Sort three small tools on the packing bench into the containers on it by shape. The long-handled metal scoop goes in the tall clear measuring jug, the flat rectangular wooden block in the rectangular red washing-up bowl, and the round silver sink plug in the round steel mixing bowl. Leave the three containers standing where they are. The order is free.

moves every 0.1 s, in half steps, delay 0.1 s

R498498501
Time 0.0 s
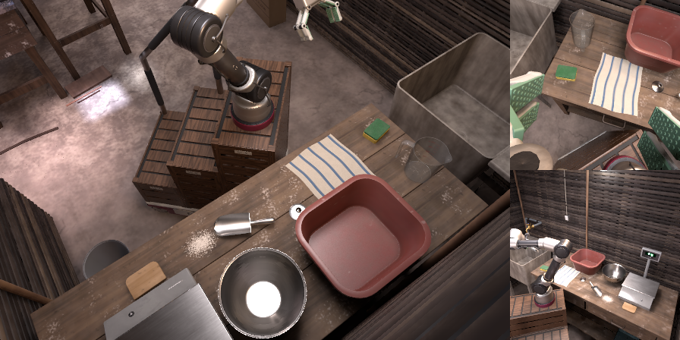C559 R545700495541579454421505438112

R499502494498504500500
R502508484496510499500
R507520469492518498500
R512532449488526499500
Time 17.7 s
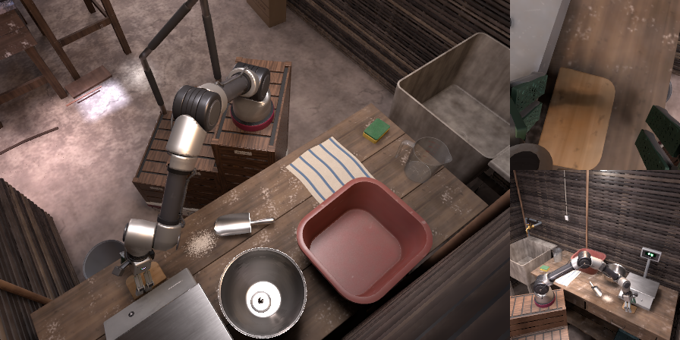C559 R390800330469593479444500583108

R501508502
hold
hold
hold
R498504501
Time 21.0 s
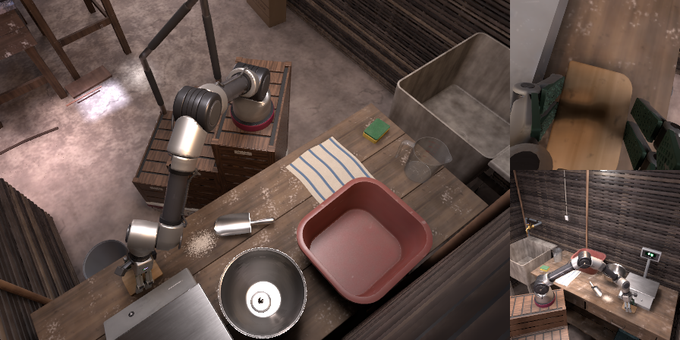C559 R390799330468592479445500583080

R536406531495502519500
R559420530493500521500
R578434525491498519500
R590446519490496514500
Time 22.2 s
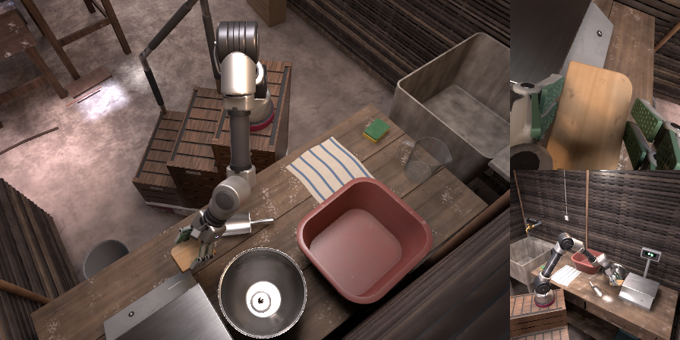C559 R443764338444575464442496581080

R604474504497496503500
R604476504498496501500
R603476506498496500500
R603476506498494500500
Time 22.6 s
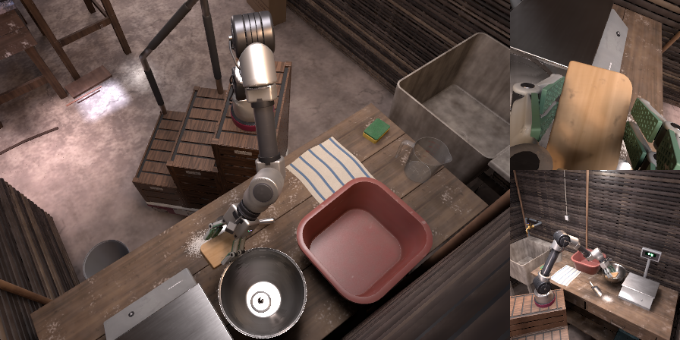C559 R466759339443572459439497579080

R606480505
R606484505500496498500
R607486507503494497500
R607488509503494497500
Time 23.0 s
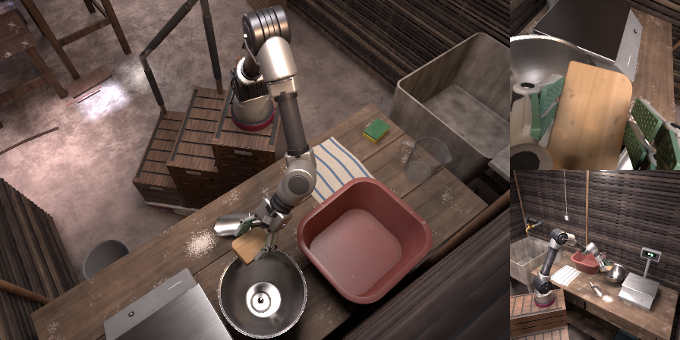C559 R489755340445572457436498577080

R607494509503496495500
R607500509506496493500
R608504511506494491500
R608508511508494492500
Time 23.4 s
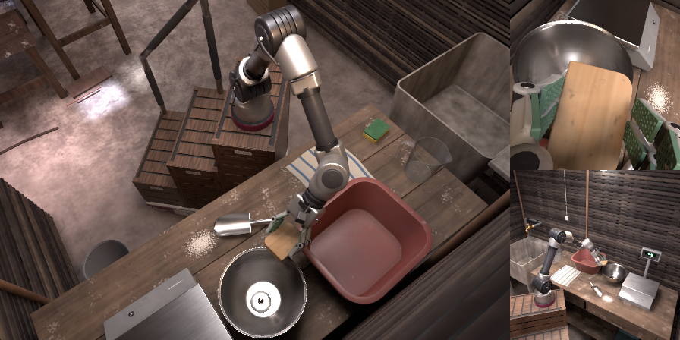C559 R512754342449574457433498575080

R606512511508494492500
R606518513509494490500
R605520515510494486500
R605524517511494486500
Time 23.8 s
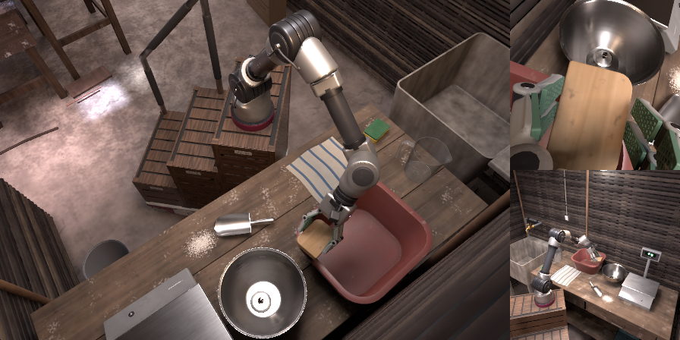C559 R535758345456580459430498572080

R605528517514494485500
R603532516516494483500
R601534516517494481500
R593536516517494481500
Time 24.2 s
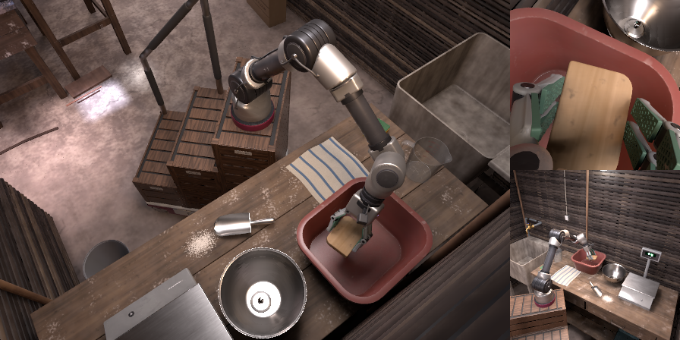C559 R557764348466587465427499569080

R567534512512494484500
R537530509509496490500
R515516506
hold
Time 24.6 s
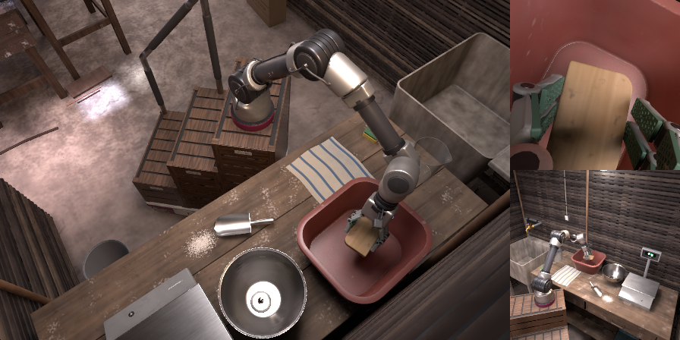C559 R570772350474592472425499566080

R500498502500500498500
hold
R498498501
R498508501
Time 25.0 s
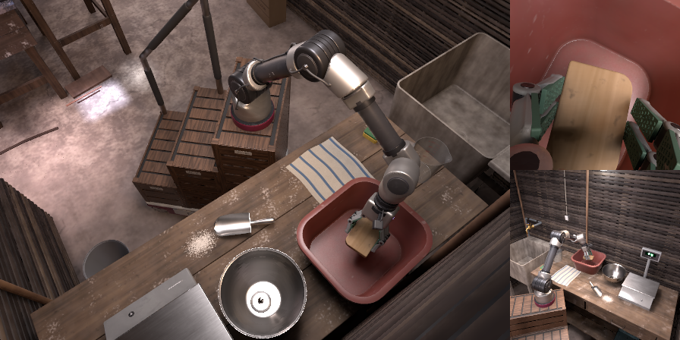C559 R570772350475593472425500566080

R496524499
R495550497
R493570496
R491582494
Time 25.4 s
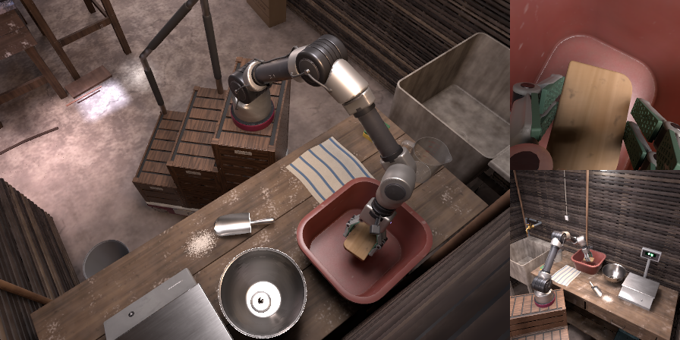C559 R570781349475593472425500566080

R491582494
R493572496
R495556497
R494538499
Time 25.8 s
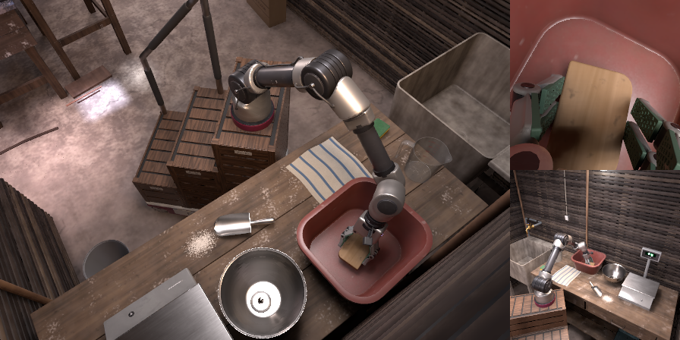C559 R568798348475593472425500566080

R496522499
R498508501
hold
hold
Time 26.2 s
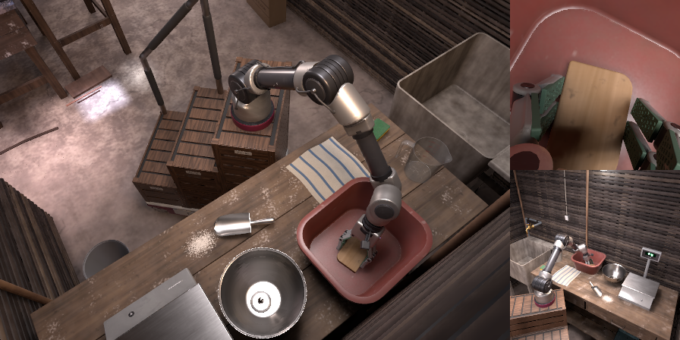C559 R568803347475593472425500566080

hold
R498498501498500500524
hold
hold
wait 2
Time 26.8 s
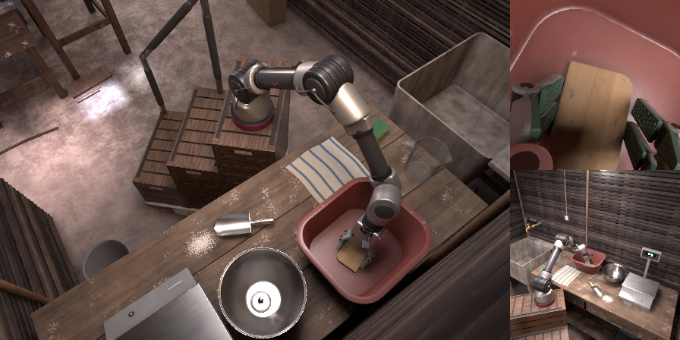C559 R568803347475593472425500566086

hold
hold
hold
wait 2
R501478504
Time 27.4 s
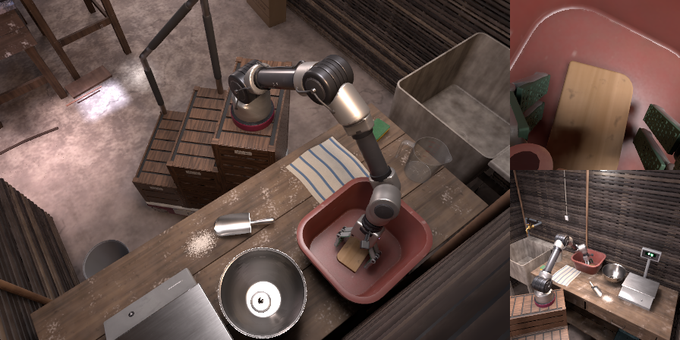C559 R567804347475593472425500566104

R501454506
R500422510498502501500
R493402513496504507500
R474400512490508516500
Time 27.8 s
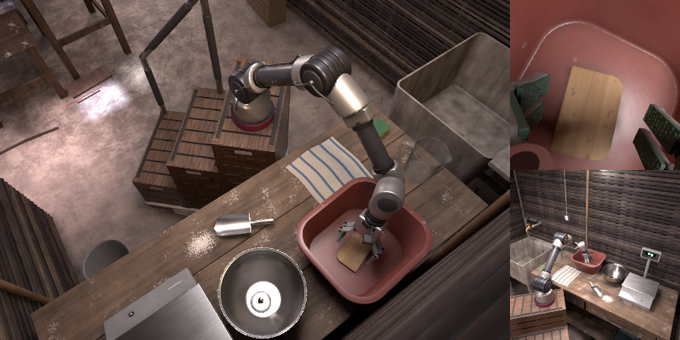C559 R568792349474592471426500567104

R454410512482514523500
R441420513477518525500
R435426513477518527500
R426430519479522528500
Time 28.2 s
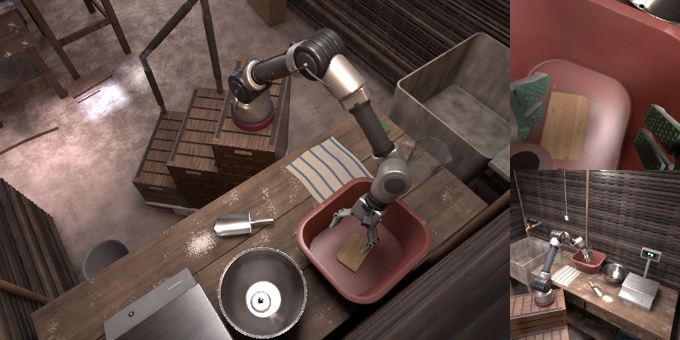C559 R558774351457582463433498574104

R413434527482526524500
R404448533485528519500
R398464539489530514500
R395480545493530511500
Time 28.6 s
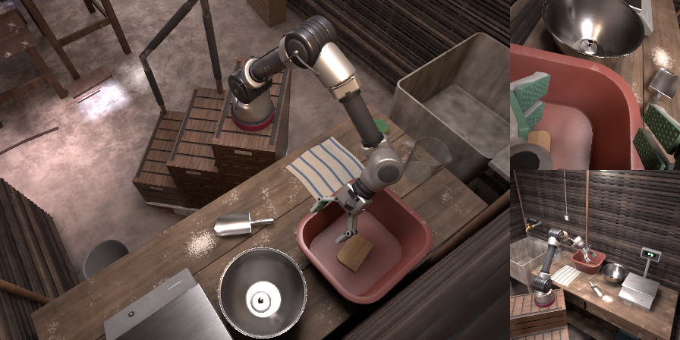C559 R539762356439570463448499585104

R394490549497528505500
R394500549499530498500
R398508550500530492500
R402526549503528486500
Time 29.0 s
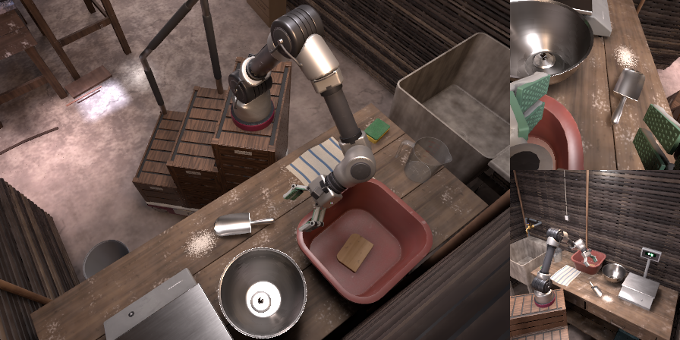C559 R517761366432569475467501594104

R408544548506528483500
R422562543507526479500
R438572537506520477500
R460562523504512484500
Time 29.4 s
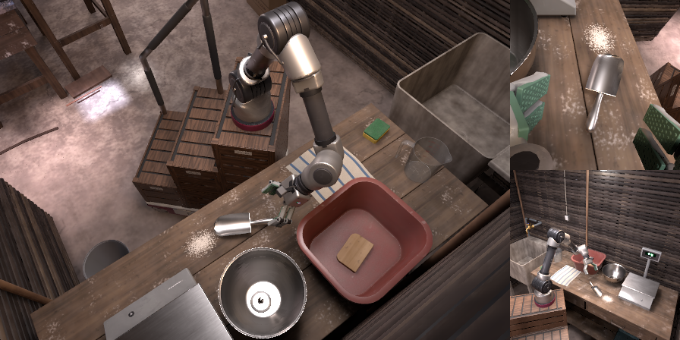C559 R499772375439578491486501599104

R480544514502506492500
R494522507
R497504503
hold
